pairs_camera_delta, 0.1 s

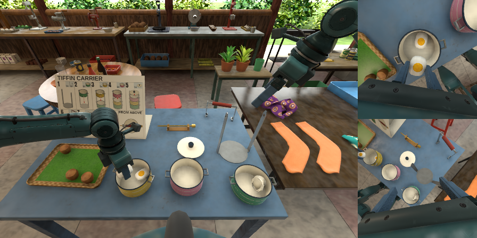R 250 -74 451, -31 55 78, 63 -49 60, 110. L -184 171 509, -1 77 63, 66 48 -58, 39. Base. Head 0 40. Camera 1383, 0 -77 -64

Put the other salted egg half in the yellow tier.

R: position x=+0 y=+0 z=+0 | L: position x=+0 y=+3 z=+3 grip=-4 | base forward=+0 left=+0 turn_left=+0.0 | head pan=+0.1 tilt=+0.0
